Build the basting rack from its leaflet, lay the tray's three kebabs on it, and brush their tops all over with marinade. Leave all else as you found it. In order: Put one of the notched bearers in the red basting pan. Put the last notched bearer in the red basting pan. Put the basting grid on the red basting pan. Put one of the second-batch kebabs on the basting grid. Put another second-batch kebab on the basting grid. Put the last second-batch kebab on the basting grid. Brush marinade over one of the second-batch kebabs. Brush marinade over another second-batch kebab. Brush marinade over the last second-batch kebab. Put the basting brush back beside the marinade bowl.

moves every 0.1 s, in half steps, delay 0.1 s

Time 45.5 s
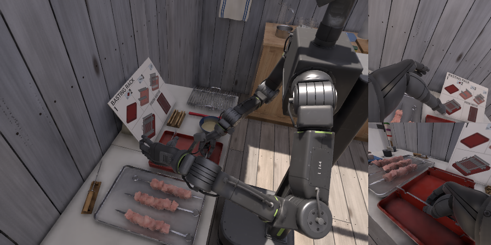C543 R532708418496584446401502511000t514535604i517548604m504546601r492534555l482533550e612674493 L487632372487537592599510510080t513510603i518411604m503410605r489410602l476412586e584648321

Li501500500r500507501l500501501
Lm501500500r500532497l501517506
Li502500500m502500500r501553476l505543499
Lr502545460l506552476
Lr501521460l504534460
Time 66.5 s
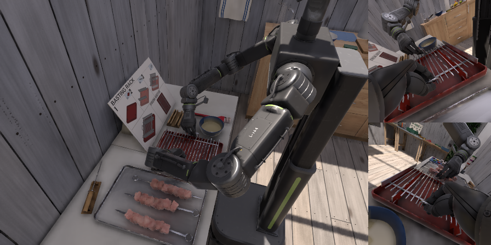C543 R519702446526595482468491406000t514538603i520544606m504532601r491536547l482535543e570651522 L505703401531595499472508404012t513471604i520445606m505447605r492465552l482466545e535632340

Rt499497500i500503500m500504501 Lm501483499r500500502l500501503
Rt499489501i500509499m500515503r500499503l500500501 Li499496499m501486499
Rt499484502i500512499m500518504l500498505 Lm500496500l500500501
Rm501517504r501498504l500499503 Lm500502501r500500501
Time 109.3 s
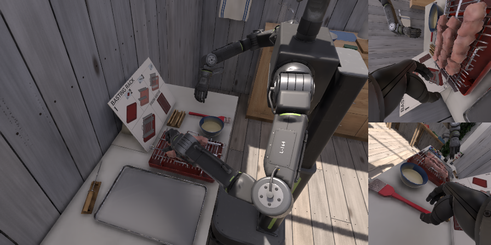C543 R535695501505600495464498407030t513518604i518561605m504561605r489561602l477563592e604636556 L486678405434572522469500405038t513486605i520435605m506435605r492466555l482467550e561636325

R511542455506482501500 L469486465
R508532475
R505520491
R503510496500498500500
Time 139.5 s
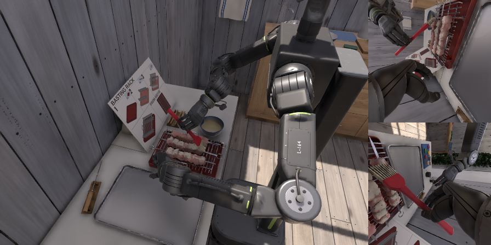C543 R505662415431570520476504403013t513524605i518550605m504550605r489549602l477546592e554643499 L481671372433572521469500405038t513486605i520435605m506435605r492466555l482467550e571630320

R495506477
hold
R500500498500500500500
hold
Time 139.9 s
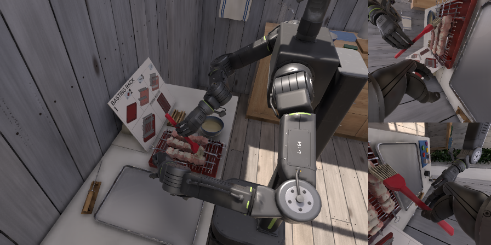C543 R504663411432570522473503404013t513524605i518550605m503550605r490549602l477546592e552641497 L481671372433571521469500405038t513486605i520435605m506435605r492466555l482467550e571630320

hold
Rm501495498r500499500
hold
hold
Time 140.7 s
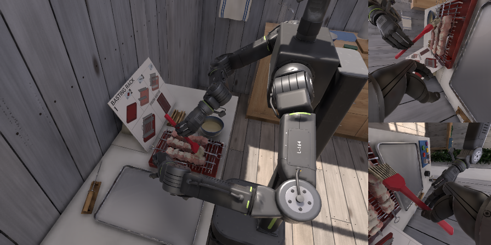C543 R504663411432570522473504404013t513524605i518550605m504550605r490549602l477546592e552641497 L481671372433571522469500405038t513486605i520435605m506435605r492466555l482467550e571630320

hold
hold
hold
hold
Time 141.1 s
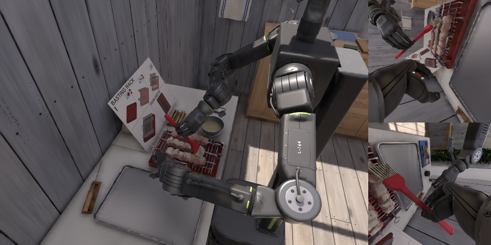C543 R504663411432570522473504404013t513524605i518550605m504550605r490549602l477546592e552641497 L481671372433571522469500405038t513486605i520435605m506435605r492466555l482467550e571630320

hold
hold
hold
hold
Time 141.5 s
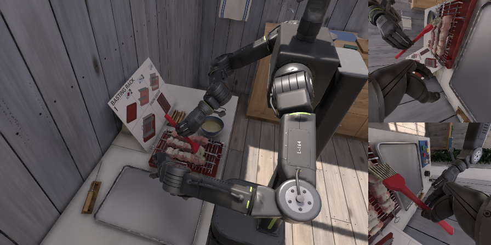C543 R504663411432570522473504404013t513524605i518550605m504550605r490549602l477546592e552641497 L481671372433571522469500405038t513486605i520435605m506435605r492466555l482467550e571630320

hold
R502504500e498496500
R502512500e494490501
R502524502500500498500e491486505
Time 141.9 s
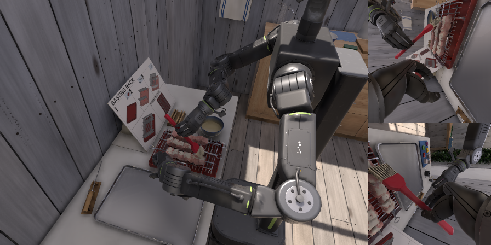C543 R504663411432570522473504404013t513524605i518550605m504550605r490549602l477546592e552640497 L481671372433571522469500405038t513486605i520435605m506435605r492466555l482467550e571630320

R501534504500498498500e495492505
R497538504501498496500
R493534507
R485526508
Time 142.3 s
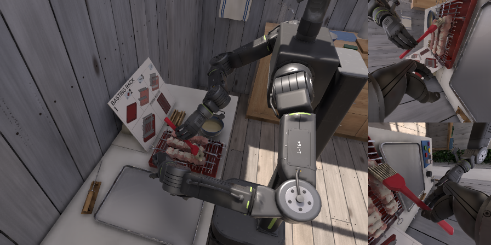C543 R503668411432571521474504404013t513524605i518550605m504550605r490549602l477546592e552640498 L481671372433571522469500405038t513486605i520435605m506435605r492466555l482467550e571630320

R478516511
R474508512
R470502514
R470498514
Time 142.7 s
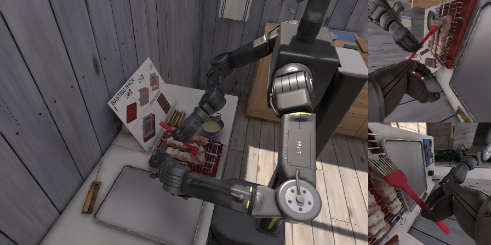C543 R500671412433571522474505404013t513524605i518550605m504550605r489549602l477546592e552640498 L481671372433571522469500405038t513486605i520435605m506435605r492466555l482467550e571630320

R470498514
R472494512
R474490512
R482476510
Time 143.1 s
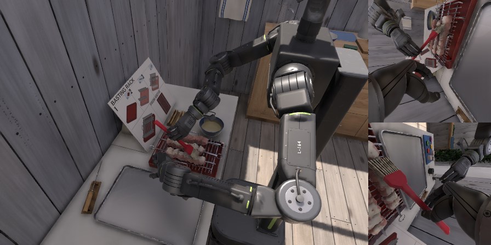C543 R494671415433571521474505403013t513524605i518550605m504550605r489549602l477546592e551638499 L481671372433571522469500405038t513486605i520435605m506435605r492466555l482467550e571630320

R493464509
R512456518
R532454529
R556460545
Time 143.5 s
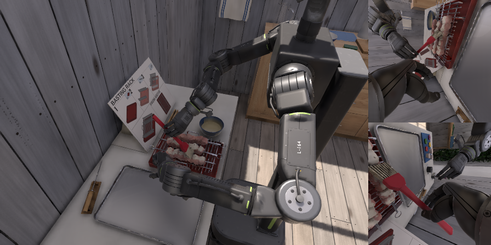C543 R493666416433571521474505403013t513524605i518550605m504550605r490549602l477546592e550635502 L481671372433571522469500405038t513486605i520435605m506435605r492466555l482467550e571630320

R574470559e515496565
R585480569
R590486574
R589494571
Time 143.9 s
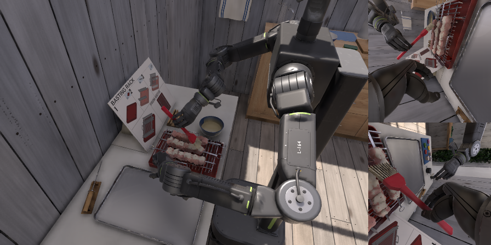C543 R504661425433571521475504403013t513524605i518550605m504550605r490549602l477546592e553636513 L481671372433571522469500405038t513486605i520435605m506435605r492466555l482467550e571630320

R580498564
R562506547
R542510530
R524508518
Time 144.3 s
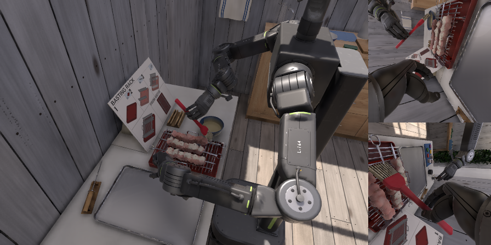C543 R515661434432571521475504403013t513524605i518550605m504550605r490549602l477546592e558637521 L481671372433571522469500405038t513486605i520435605m506435605r492466555l482467550e571630320

hold
hold
hold
hold
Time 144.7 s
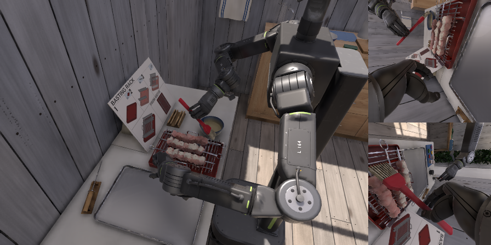C543 R518662436433571521474505403013t513524605i518550605m504550605r490549602l477546592e559638523 L481671372433571522469500405038t513486605i520435605m506435605r492466555l482467550e571630320

hold
hold
R502506502
R502514502
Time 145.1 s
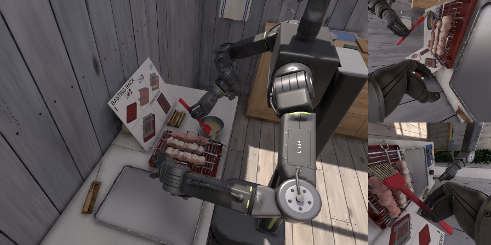C543 R518662436433571521474505403013t513524605i518550605m504550605r490549602l477546592e559638523 L481671372433571522469500405038t513486605i520435605m506435605r492466555l482467550e571630320

R502528502502500502500
R501538504
R493542507501500504500
R482538510
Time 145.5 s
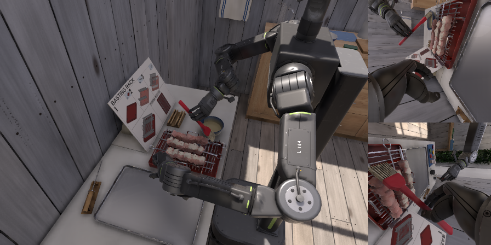C543 R517667436432570522474505404013t513524605i518550605m504550605r490549602l477546592e561641523 L481671372433571522469500405038t513486605i520435605m506435605r492466555l482467550e571630320

R468526514
R453514517
R443506520e489478508
R438500521
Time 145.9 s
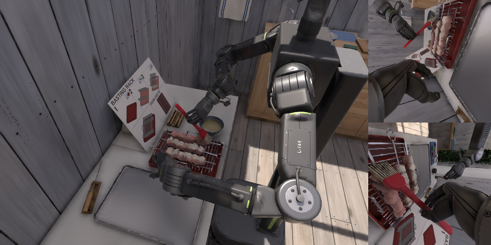C543 R513671438432570522474505404013t513524605i518550605m504550605r490549602l477546592e562641524 L481671372433571522469500405038t513486605i520435605m506435605r492466555l482467550e571630320

R434500521
R432498522
R432500522
R432498522
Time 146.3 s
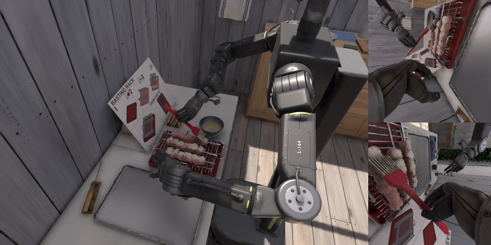C543 R502671441432570522474505404013t513524605i518550605m504550605r490549602l477546592e560637525 L481671372433571522469500405038t513486605i520435605m506435605r492466555l482467550e571630320

R432498522
R432498522
R432498522
R432498522
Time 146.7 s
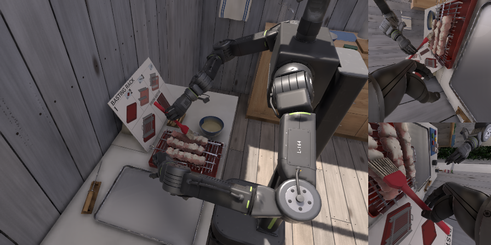C543 R489672445432570522474505404013t513524605i518550605m504550605r490549602l477546592e557633524 L481671372433571521469500405038t513486605i520435605m506435605r492466555l482467550e571630320

R432498522
R434500523
R436500521
R439498519
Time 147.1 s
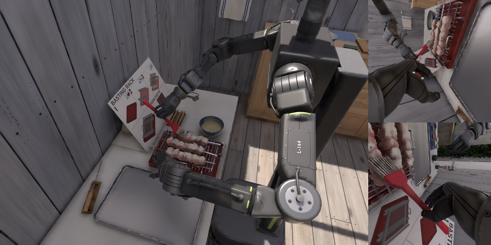C543 R478672448432570522474505404013t513524605i518550605m504550605r490549602l477546592e554629522 L481671372433571521469500405038t513486605i520435605m506435605r492466555l482467550e571630320

R441498520e479472481
R445494520
R453488515
R464478513
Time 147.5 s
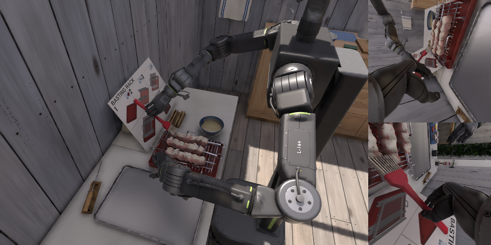C543 R468672451432570522474505404013t513524605i518550605m504550605r490549602l477546592e551625519 L481671372433571521469500405038t513486605i520435605m506435605r492466555l482467550e571630320

R478462509
R489450505
R497450504
R502458502
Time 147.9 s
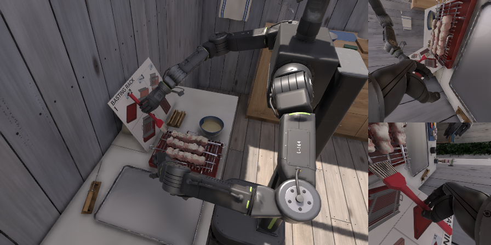C543 R464666452432570522474505404013t513524605i518550605m504550605r490549602l477546592e549621519 L481671372433571522469500405038t513486605i520435605m506435605r492466555l482467550e571630320

R502472502
hold
hold
hold
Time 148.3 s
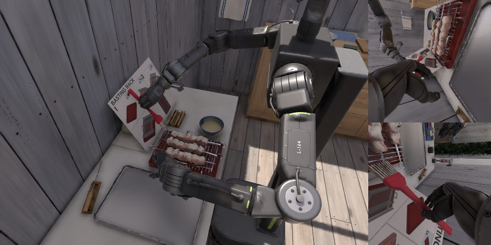C543 R464662452432570522474505404013t513524605i518550605m504550605r490549602l477546592e549619519 L481671372433571522469500405038t513486605i520435605m506435605r492466555l482467550e571630320

R504498501
hold
hold
hold
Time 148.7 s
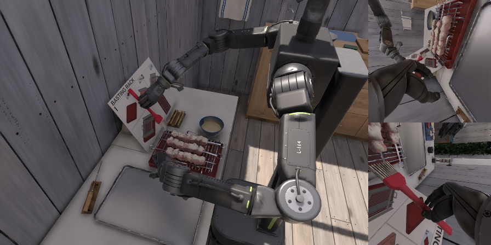C543 R464662452432569522474505404013t513524605i518550605m504550605r490549602l477546592e549619519 L481671372433571522469500405038t513486605i520435605m506435605r492466555l482467550e571630320

R513502508499500496500
R526506516497500490500
R548514529495500481500
R569520542492498473500
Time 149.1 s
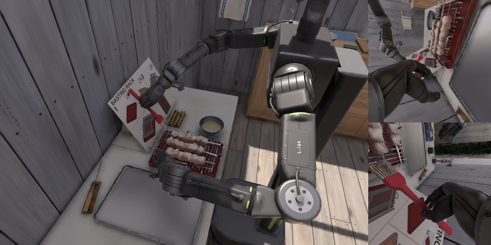C543 R466663453434572521474505403013t513524605i518550605m504550605r490549602l477546592e550619522 L481671372433571522469500405038t513486605i520435605m506435605r492466555l482467550e571630320

R583526553489498466500
R593528558487498462500
R596528560488500460500
R598528561488500458500
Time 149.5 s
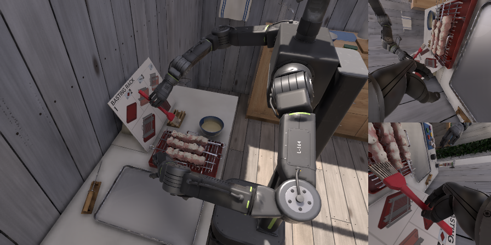C543 R479667461447583516476504403013t513524605i518550605m504550605r490549602l477546592e556618533 L481671372433571522469500405038t513486605i520435605m506435605r492466555l482467550e571630320

R600524561488500456500e548490561
R602522561486500456500e552494560
R602520561486498458500e554492558
R602522561488498458500e555500552
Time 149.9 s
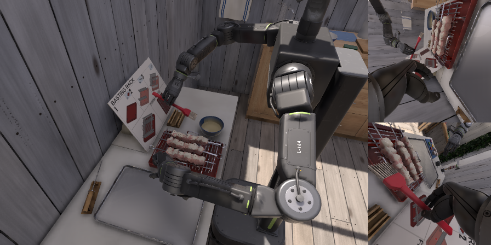C543 R493671469465593511476503403013t513524605i518550605m504550605r490549602l477546592e562617541 L481671372433571522469500405038t513486605i520435605m506435605r492466555l482467550e571630320

R600526561489498462500
R598532561489500464500
R595542558490500470500i500492497m500495497
R593552556492500475500
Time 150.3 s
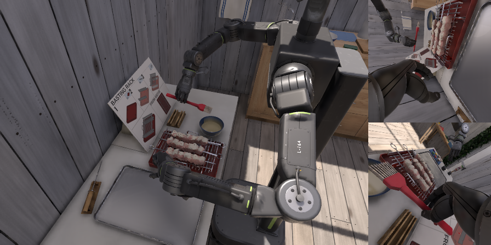C543 R511676480487599504477501403013t513524605i518550605m504550605r490549602l477546592e575619551 L481671372433571522469500405038t513486605i520435605m506435605r492466555l482467550e571630320

R589562553495500479500
R586568551496500483500
R582574548498500488500
R576578545497500492500
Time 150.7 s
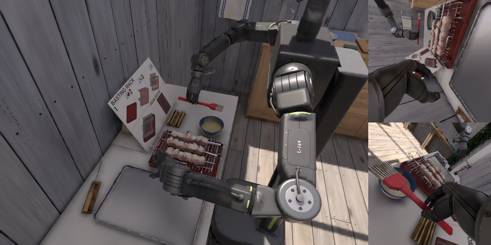C543 R525686488497600501477500403013t513524605i518550605m504550604r490549602l477546592e585622556 L481671372433571522469500405038t513486605i520435605m506435605r492466555l482467550e571630320

R567578538499500494500e545520513
R554574530499500494500e531518507
R536560519
R521544511
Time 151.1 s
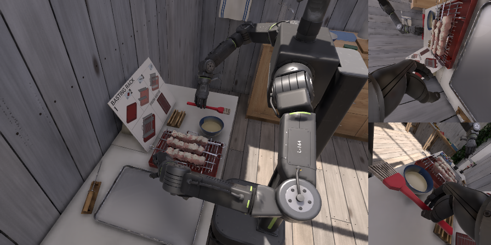C543 R535699494501600500477500403013t513524605i518550605m504550604r490549602l477546592e592625557 L481671372433571522469500405038t513486605i520435605m506435605r492466555l482467550e571630320

hold
hold
R504504501
hold
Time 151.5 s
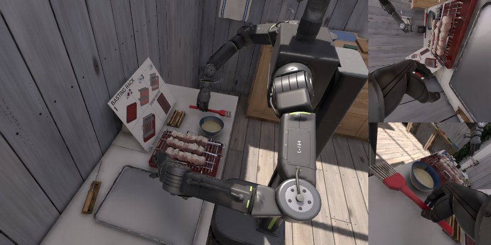C543 R536703495502600500477500403013t513524605i518550605m504550604r490549602l477546592e592627557 L481671372433571522469500405038t513486605i520435605m506435605r492466555l482467550e571630320

R502500500
hold
hold
hold
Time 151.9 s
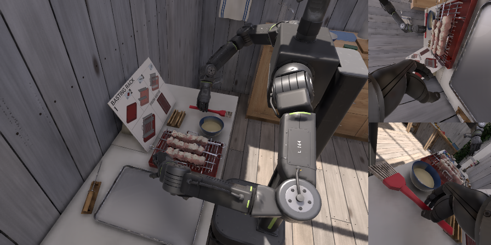C543 R536703495502600500477500403013t513524605i518550605m504550604r490549602l477546592e592627557 L481671372433571522469500405038t513486605i520435605m506435605r492466555l482467550e571630320

hold
hold
R502498498
hold
